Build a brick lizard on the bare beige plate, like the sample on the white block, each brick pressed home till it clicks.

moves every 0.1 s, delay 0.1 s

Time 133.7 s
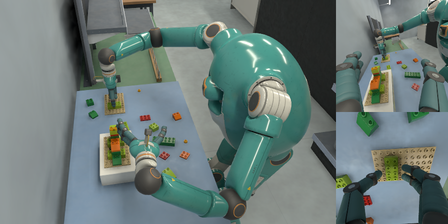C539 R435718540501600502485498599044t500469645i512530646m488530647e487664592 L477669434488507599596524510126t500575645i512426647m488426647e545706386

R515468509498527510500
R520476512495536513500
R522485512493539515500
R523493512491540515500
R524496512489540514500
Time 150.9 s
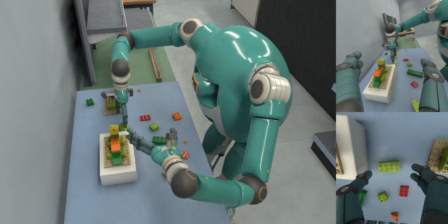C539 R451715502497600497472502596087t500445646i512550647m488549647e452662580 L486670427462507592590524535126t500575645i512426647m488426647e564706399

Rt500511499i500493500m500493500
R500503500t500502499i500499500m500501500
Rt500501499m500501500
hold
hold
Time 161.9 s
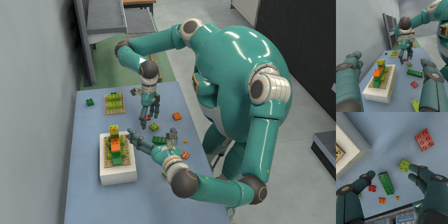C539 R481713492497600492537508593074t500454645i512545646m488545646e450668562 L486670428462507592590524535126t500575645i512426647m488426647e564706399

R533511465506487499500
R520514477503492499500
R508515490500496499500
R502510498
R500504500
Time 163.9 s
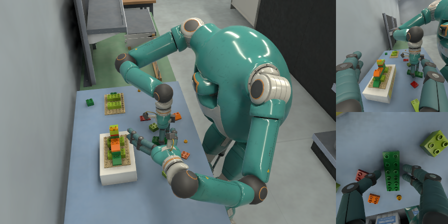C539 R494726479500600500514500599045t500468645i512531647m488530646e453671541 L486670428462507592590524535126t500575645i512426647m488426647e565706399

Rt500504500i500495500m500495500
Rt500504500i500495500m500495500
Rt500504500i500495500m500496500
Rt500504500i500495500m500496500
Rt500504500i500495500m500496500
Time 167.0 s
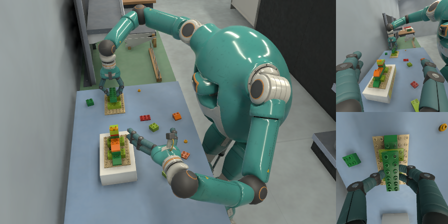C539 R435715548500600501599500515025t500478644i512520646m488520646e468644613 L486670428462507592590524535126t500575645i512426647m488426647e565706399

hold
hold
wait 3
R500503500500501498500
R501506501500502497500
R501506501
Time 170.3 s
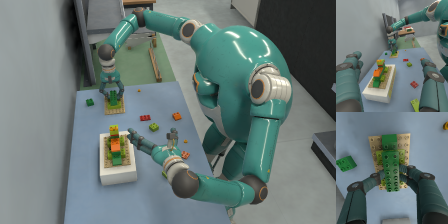C539 R435719548502600501599498513025t500479644i512520646m488521646e467647612 L487670428462507592590525535126t500575645i512426647m488426647e565706399

R500515500
R500515500
R500517500
R500519500
R499501500
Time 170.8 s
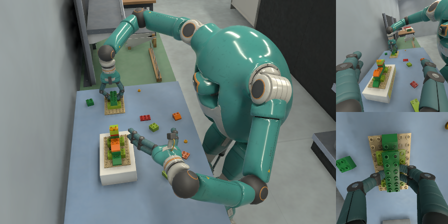C539 R434720548502600501599498513025t500479643i512521646m488521645e467648612 L487670428462507592590525535126t500575645i512426647m488426647e565706400

hold
L498499500
hold
hold
hold
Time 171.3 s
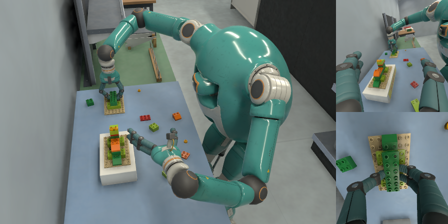C539 R434720548503600502599497513025t500479644i512521646m488521646e467648612 L486670427462507592590525535126t500575645i512426647m488426647e564706399

Rt500525490i500479493m500479493
Rt500507501i500496501m500496502
Rt500480508i500525506m500519506
Rt500458504i500539503m500543503
Rt500456501i500547498m500547498
Rt500466495i500533496m500532496
Ri500519496m500518496
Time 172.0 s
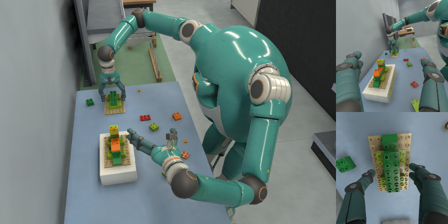C539 R434721548503600502599497513094t500444650i512554651m488556651e467648612 L486670427462507592590524535126t500575645i512426647m488426647e565706399

Rt500490497i500509498m500508498
hold
hold
Rt500498499
R502493500t500509500i500491500m500492500
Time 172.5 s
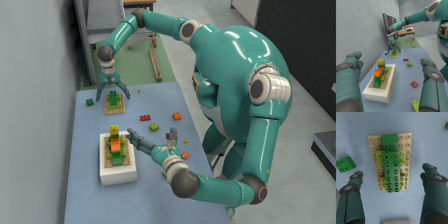C539 R434721548503600502599497513126t500425646i512574647m488573647e467648612 L486670428462507592590524535126t500575645i512426647m488426647e564706399

R503479499t500512500i500488500m500488500
R510470490500498502500t500512500i500490499m500490499
R523470476499495504500t500509499i500491499m500491499
R532477464498492506500t500507499i500490499m500490499
R536488456496490507500t500506500i500489500m500489500
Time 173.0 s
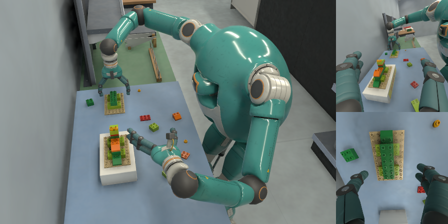C539 R439710543500600501599500517105t500438646i512561647m488560647e467644612 L486670428462507592590525535126t500575645i512426647m488426647e564706399

R536497453494488506500t500506500i500488500m500488500
R536501452493487503500t500507500i500488497m500488496
R537501452494487501500t500507500i500488494m500488493
R538500453497486500500t500508500i500487487m500487486e479520455
R540500455499485500500t500508498i500490487m500495494
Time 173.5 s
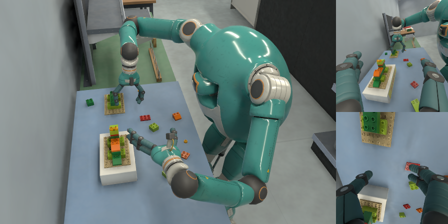C539 R458707518492599490592511537076t500448645i512542644m488542643e458654598 L486670428462507592590524535126t500575645i512426647m488426647e564706399

R541500455499485500500t500509494i500496493m500496493
R542501456498485499500t500509491i500498496m500497495
R543500458498484499500t500510487i500499498m500497495
R544500459498484499500t500504494
R545500459499485499500t500502495
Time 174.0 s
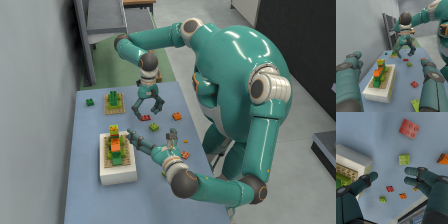C539 R480707494496599486578512561052t500463636i512532632m488532631e450663567 L486670428462507592590524535126t500575645i512426647m488426647e565706399

R546500460501486499500t500501497
R546500461503487499500t500502500i500499499m500499499e509488432
R546503460506488499500t500504502i500496499m500496499e514482430
R544508459508489500500t500501498i500501500m500501500e524489430
R537519465509490501500t500500497e529503443
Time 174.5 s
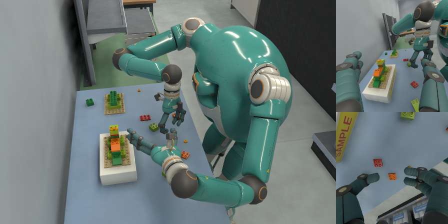C539 R505707472501599489560508579047t500467632i512530630m488531630e453662531 L486670428462507592590524535126t500575645i512426647m488426647e564706399

R526532475507492501500m500502501
R515536485504495500500i500501500
R506528494501498500500
R501516499
R499507500
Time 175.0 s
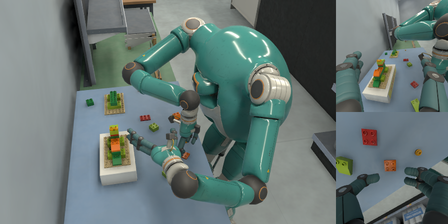C539 R517721461500600501550499587048t500467629i512532630m488532631e465667513 L486670428462507592590524535126t500575645i512426647m488426647e565706399

R499502500
hold
hold
hold
R497508500500501500500t500505500i500495500m500495500
R495517500500502500500
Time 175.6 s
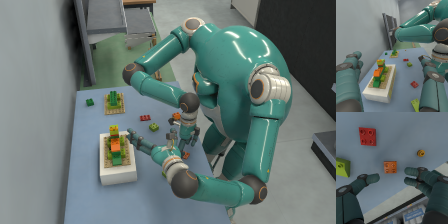C539 R517724461500600500550500586048t500467629i512532630m488532631e465668513 L486670428462507592590524535126t500575645i512426647m488426647e565706399

R496518500t500504500i500495500m500495500
R498513500t500505500i500495500m500495500
R499508500t500505500i500495500m500495500
Ri500495500m500495500
Ri500495500m500495500
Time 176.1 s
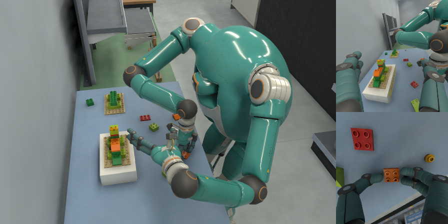C539 R515731461500600500552500586032t500475630i512524630m488524631e465671515 L486670428462507592590524535126t500575645i512426647m488426647e565706399

Rt500502500i500495500m500495500
Rt500503500i500495500m500495500
Rt500503500i500495500m500495500
Rt500500499i500499500m500499500
Rt500502498i500499499m500499499
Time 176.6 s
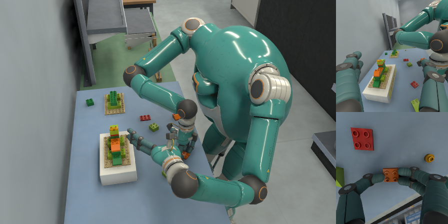C539 R515730461500600500552500586025t500476630i512519631m488519631e465671515 L486670428462507592590524535126t500575645i512426647m488426647e565706399

Rt500503498i500498499m500498499
Rt500505499i500497499m500497499
R500501500i500496499m500496499
Rt500505498
Ri500495498m500495498
hold
R500499500
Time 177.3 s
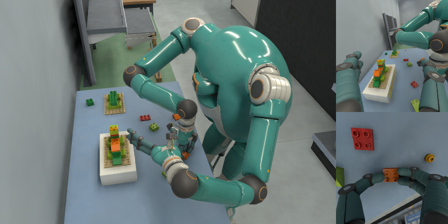C539 R515731461500600500552500586025t500477630i512519631m488519631e465671515 L486670428462507592590524535126t500575645i512426647m488426647e565706399

R500486500
R498471502499501500500
R488461513497503499500
R476459525494506499500
R463471536492509499500
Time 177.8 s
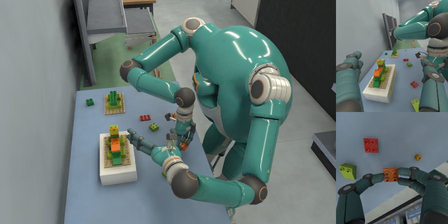C539 R512718464501600497554502584025t500476630i512519631m488519631e462666517 L486670427462507592590524535126t500575645i512426647m488426647e565706399

R456487542490511499500
R453497543492513500500
R452500542495514501500
R452501542498514501500
R453501543501515501500e499486567
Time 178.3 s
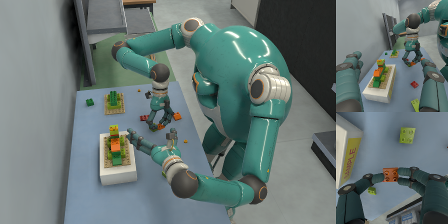C539 R488712486498598483572513568025t500476630i512519631m488518631e449663554 L486670428462507592590524535126t500575645i512426647m488426647e565706399

R454500545502516501500e505482563
R455500545502516501500e510481561
R457500546502516500500e514479559
R458500547502516500500
R459500549503515500500
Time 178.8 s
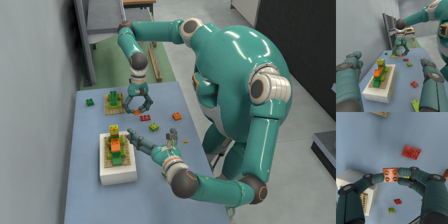C539 R464712510493599487588512545025t500476630i512519631m488518631e453654588 L486670428462507592590524535126t500575645i512426647m488426647e565706400

R460500550505515500500
R462500550506514497500
R463501549506512495500
R463502547505510494500
R466505541503508494500
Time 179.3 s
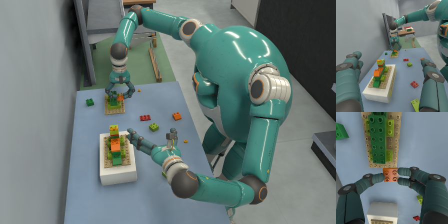C539 R443712537496600498597505522025t500476630i512519631m488518631e464643609 L486670427462507592590524535126t500575645i512426647m488426647e565706399

R476508527501505496500
R487510514501503499500
R495508505501501500500
R499503501500500500500
hold
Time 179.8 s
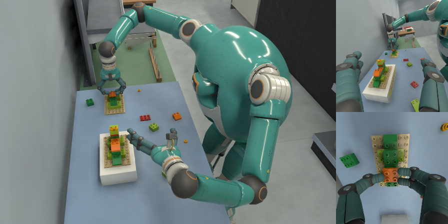C539 R435716548501600500599499516025t500476630i512519631m488518631e468641613 L486670427462507592590524535126t500575645i512426647m488426647e565706399

R500500500
hold
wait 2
R501503500
R501505501501501501500
R501505501
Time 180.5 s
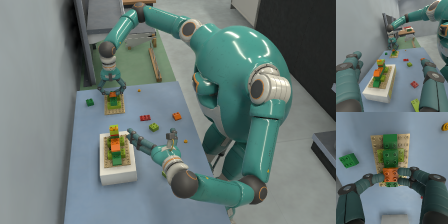C539 R435717548500600500599500515025t500476630i512519631m488518631e468641613 L486670428462507592590524535126t500575645i512426647m488426647e564706399

R500503500
R500503500
hold
R500501500
R500501500
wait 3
R500502500t500507497
R500505500
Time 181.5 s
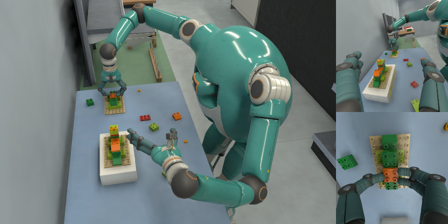C539 R435718548500600500599500515025t500476630i512518631m488518631e467642613 L486670428462507592590524535126t500575645i512426647m488426647e565706399

R500507500e499499499
R500509500
R500510500
R500511500m500495499
R500513500
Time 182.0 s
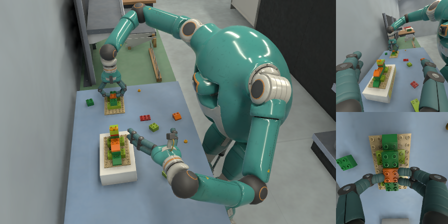C539 R435720548499600500599501515025t500477629i512519630m488519630e467642612 L486670428462507592590525535126t500575645i512426647m488426647e565706399

R499500500
R500500500
hold
Ri500494498m500494498
hold
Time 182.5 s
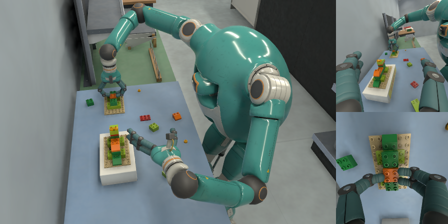C539 R435719548500600500599500515025t500477630i512519630m488519631e467642612 L486670428462507592590524535126t500575645i512426647m488426647e564706399

hold
R500501500t500505498i500496499m500496499
Rt500501500i500499500m500499500
R500500500t500499500i500501500m500501500
R500499500t500497500i500503500m500503500
R500495500t500496500i500504500m500504500
R500490500t500493500i500508500m500508500
R499481500t500492500i500511500m500511500
R496474500500499502500t500494500
R484473501499497511500
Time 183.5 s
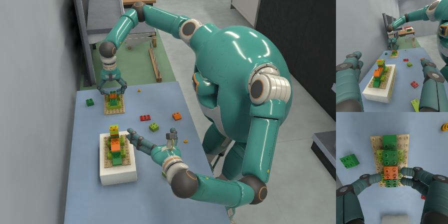C539 R435715548500600500599500515039t500470630i512526631m488526631e468640613 L486670428462507592590524535126t500575645i512426647m488426647e565706399

R471476501498494520500t500499500
R460485501498491519500
R453496501499489513500
R453509500501489499500
R459520500503490486500
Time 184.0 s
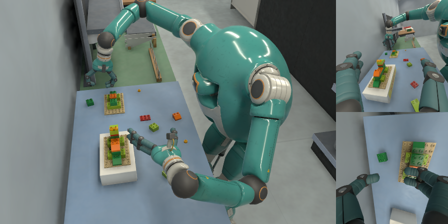C539 R418705549475597496593525527048t500466630i512532631m488532631e469636614 L486670428462507592590525535126t500575645i512426647m488426647e565706399

R471530499504492482500
R484536499504494484500
R494532499502497490500
R498522500
R500511501
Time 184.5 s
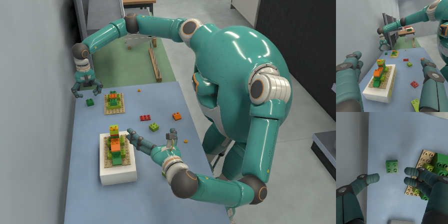C539 R405720549500600499592500540048t500466630i512532631m488532631e458650600 L486670427462507592590524535126t500575645i512426647m488426647e565706399

R500504500
hold
R500500500
hold
hold
R500506501501499500500t500505500i500495500m500495500
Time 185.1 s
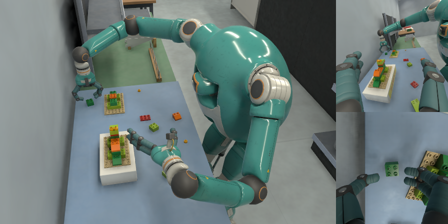C539 R405723549500600499592500539048t500466630i512532631m488532631e458652599 L486670428462507592590524535126t500575645i512426647m488426647e565706399

R500512501
R500515501501499500500i500495500m500495500
R500513501500499500500t500506500i500495500m500495500
R500510500i500495500m500495500
R500507500i500495500m500495500
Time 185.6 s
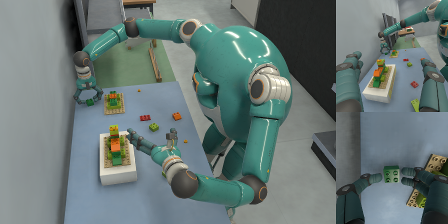C539 R405729549500600500591500541035t500473630i512525631m488525631e458654598 L486670428462507592590524535126t500575645i512426647m488426647e565706399

Rt500502500i500495500m500495500
Rt500502500i500495500m500495500
Rt500501498i500498499m500498499
Rt500508495i500493496m500493496
Rt500515491i500488493m500488493
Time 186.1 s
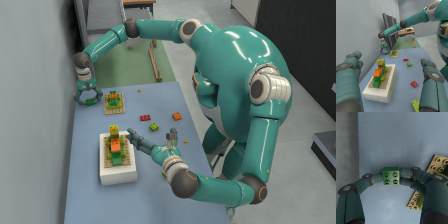C539 R405730549500600500591500541029t500475630i512521631m488521631e458655598 L486670428462507592590524535126t500575645i512426647m488426647e565706399

Rt500517491i500487493m500486493
Rt500518491i500485494m500485494
hold
R500498500
R500486500
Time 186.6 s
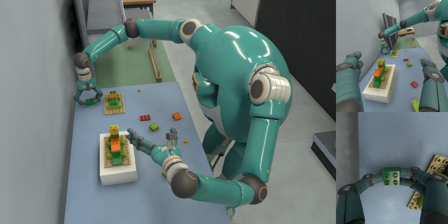C539 R405730549500600500591500541026t500477629i512520630m488520630e458655598 L486670428462507592590524535126t500575645i512426647m488426647e565706399

R501472500500500501500e501482505
R507459499499502507500
R516454497497504514500
R527462494495507520500
R536474491494510521500
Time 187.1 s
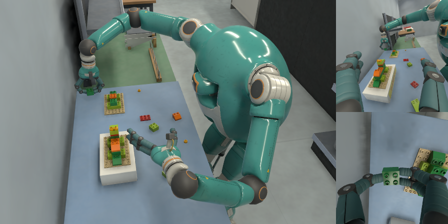C539 R409712548485599498592515537026t500477629i512519630m488519630e462645605 L486670427462507592590524535126t500575645i512426647m488426647e565706399

R545487487495511509500
R549497484497511494500
R544508485501511481500
R535515487504509475500
R521518492503505480500
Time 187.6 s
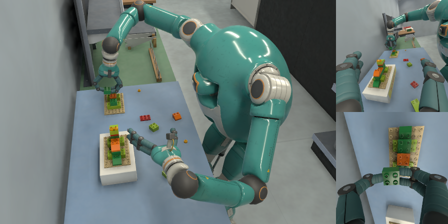C539 R432709541487599498598513517026t500477629i512519630m488519630e467639612 L486670428462507592590524535126t500575645i512426647m488426647e565706400

R509518496
R503513499501500497500
hold
R499501500500500500500
hold
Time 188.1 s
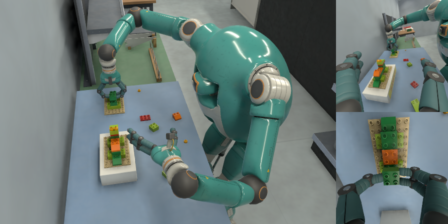C539 R436715540501600501599499514026t500477629i512519630m488519630e463645607 L486670427462507592590524535126t500575645i512426647m488426647e565706399

R500500500
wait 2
R500502500
R500504501499500501500
R500506501
R501505501
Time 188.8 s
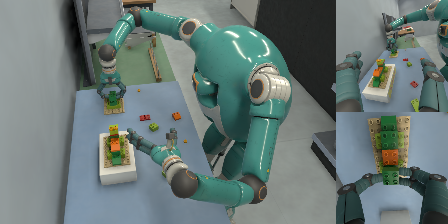C539 R436716540500600500599500514026t500477629i512519630m488519630e463645608 L486670427462507592590524535126t500575645i512426647m488426647e565706399

R500504501
R500503501
hold
R500501500
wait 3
R500502500
R500504500
R500506500
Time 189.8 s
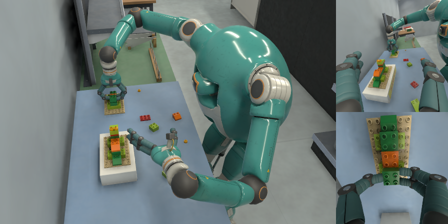C539 R436718540500600500599500514026t500477629i512519630m488519630e464645608 L486670428462507592590524535126t500575645i512426647m488426647e565706399

R500508500
R500510500
R500510500
R500512500
R499500500
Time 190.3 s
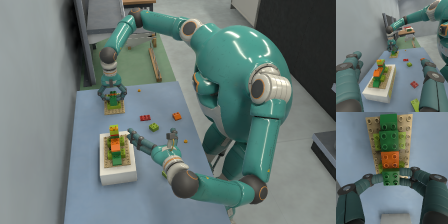C539 R436719540499600500599501514026t500477628i512520629m488520629e464646608 L486670428462507592590525535126t500575645i512426647m488426647e565706400

R500500500
hold
hold
hold
hold
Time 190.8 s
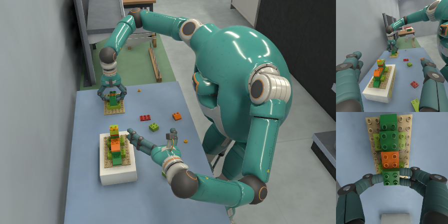C539 R436719540500600500599500514026t500477629i512519630m488519630e463646608 L486670428462507592590524535126t500575645i512426647m488426647e565706399

R501501500t500513494i500489496m500489496
R501500500t500504498i500496499m500496499
Rt500499500i500501500m500501500
R500498500t500498500i500502500m500502500
R500495500t500497500i500504500m500504500
R500491500t500496500i500505500m500505500
R500483500t500491501i500510500m500510500
R501476498499499501500t500494500
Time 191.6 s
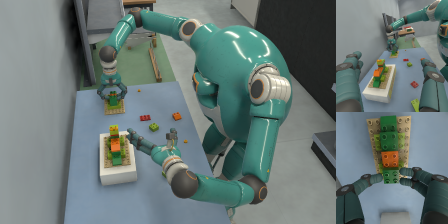C539 R436717540500600500599500514034t500473629i512523630m488523630e464645608 L486670428462507592590524535126t500575645i512426647m488426647e565706399

R503473489496493505500
R506475479493487510500
R507482473491482515500
R507490471490480517500
R508496471491481517500
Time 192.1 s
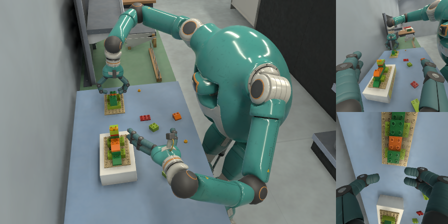C539 R437705532487599490594516530048t500467629i512532630m488532630e465640610 L486670427462507592590524535126t500575645i512426647m488426647e565706399

R508499472493484516500
R506500478495489512500
R504501485497494507500
R502501492
hold
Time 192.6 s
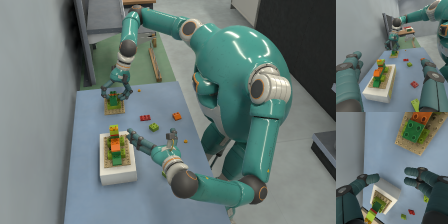C539 R440703519468591473577541549048t500467629i512532630m488532630e464644609 L486670427462507592590524535126t500575645i512426647m488426647e565706399

hold
hold
B498498498
B491492491
B482483481
B474476473
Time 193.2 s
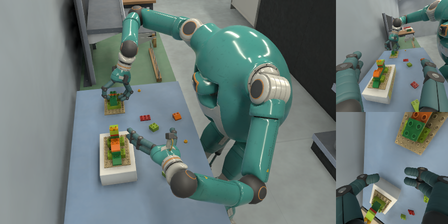C539 R441704520468591474577542549048t500467629i512532630m488532630e465644611 L486670429463507593591524535126t500575645i512426647m488426647e564706401

B470472469
B470472469
B474476473
B481482480
B490491489
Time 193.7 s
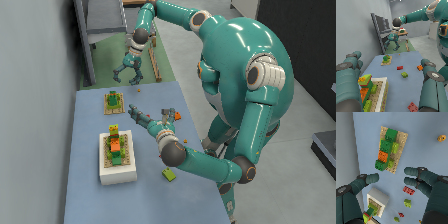C539 R451704553465591477582542540048t500467629i512532630m488532630e484644640 L486670458473508596594525525126t500575645i512426647m488426647e560706421

hold
hold
hold
hold
hold
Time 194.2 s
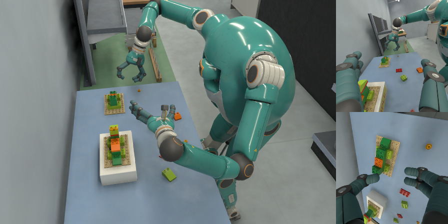C539 R453704558464591478582542538048t500467629i512532630m488532630e488644644 L486670462475507596594524523126t500575645i512426647m488426647e560706424

hold
hold
R511502492501500498500
R525504483502500495500
R536505473503499490500
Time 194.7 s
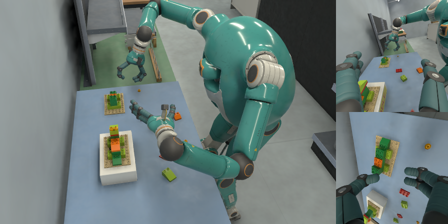C539 R455704557465591478583541539048t500467629i512532630m488532630e487645643 L486670462475507596594524523126t500575645i512426647m488426647e560706424

R542506466504499485500
R546507461505499484500
R547508460505499486500e472520445
R549508463506499489500
R552508466507499492500
